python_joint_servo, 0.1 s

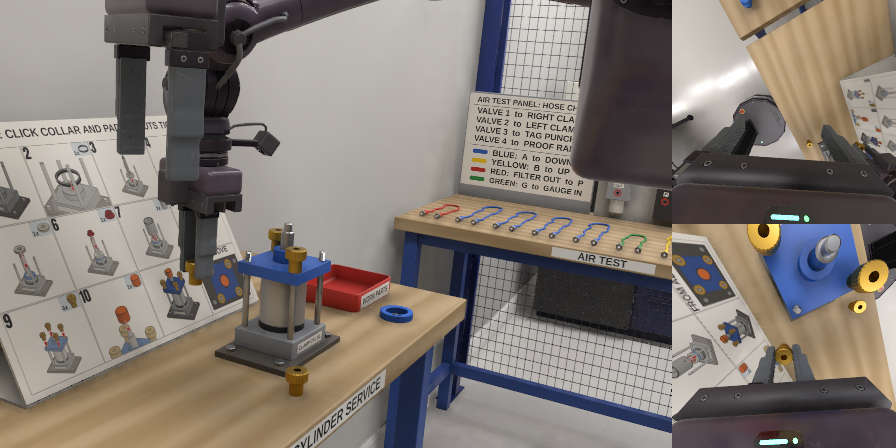R joints 98 -4 -121 61 -65 21 -92, 553 19 114, 0 0 -100, -94 35 0, 23. L joints 141 60 -128 125 -84 23 27, 392 273 287, 0 0 -100, 86 -50 0, 110. Torso joints 787. Base. Camera 26 678 358, 45 -87 -21, -88 -48 8
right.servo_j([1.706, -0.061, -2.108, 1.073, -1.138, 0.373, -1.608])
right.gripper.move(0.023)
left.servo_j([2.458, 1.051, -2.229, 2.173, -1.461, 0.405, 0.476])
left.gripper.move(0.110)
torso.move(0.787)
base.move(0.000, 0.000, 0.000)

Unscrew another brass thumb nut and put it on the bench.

right.servo_j([1.600, -0.091, -2.062, 0.958, -1.166, 0.298, -1.313])
right.gripper.move(0.000)
left.servo_j([2.457, 1.051, -2.230, 2.172, -1.461, 0.405, 0.474])
